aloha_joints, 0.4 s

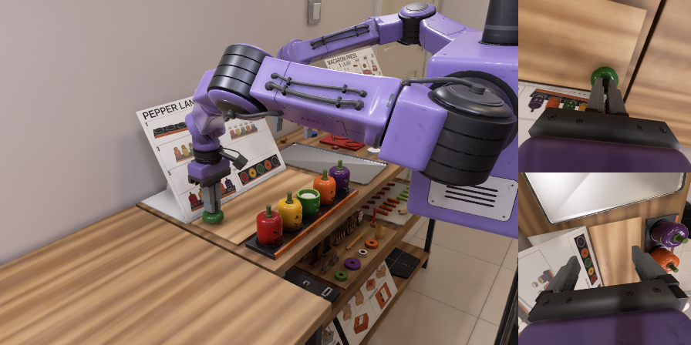R joints 112 48 59 94 -49 -90 -16, 540 -259 953, 0 0 -100, -99 14 0, 94. L joints 101 7 47 64 -38 -71 55, 592 71 850, 0 -1 -100, 14 99 -1, 10. Torso joints 758. Base. Camera 31 760 1341, 48 -77 -42, -86 -52 -2
[1.769, 0.125, 0.827, 1.114, -0.666, -1.237, 0.963, 0.11, 1.958, 0.845, 1.032, 1.642, -0.863, -1.567, -0.275, 1.00, 0.758, 0.000, 0.000, 0.000]

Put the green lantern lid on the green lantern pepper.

[1.950, 0.168, 0.874, 1.288, -0.602, -1.332, 1.083, 0.09, 1.958, 0.846, 1.032, 1.642, -0.863, -1.568, -0.275, 1.00, 0.758, 0.000, 0.000, 0.000]
